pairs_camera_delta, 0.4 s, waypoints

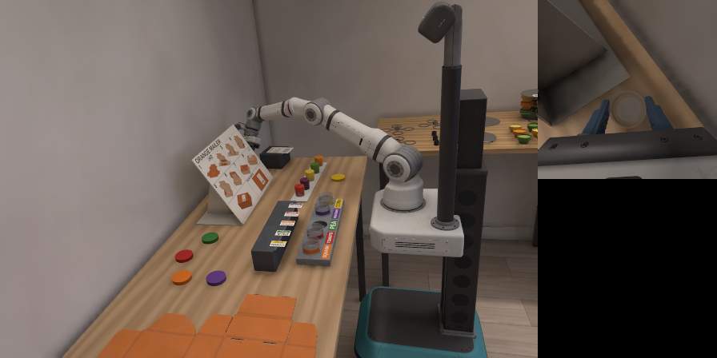R -119 -85 1916, -25 97 0, -71 -19 68, 53. Base. Camera 730, -13 -91 -39

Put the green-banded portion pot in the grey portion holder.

position x=+21 y=-69 z=-35 rotation rx=+0.4 ry=+2.3 rz=+1.0 grip=-4 | base forward=+0 left=+0 turn_left=+0.0
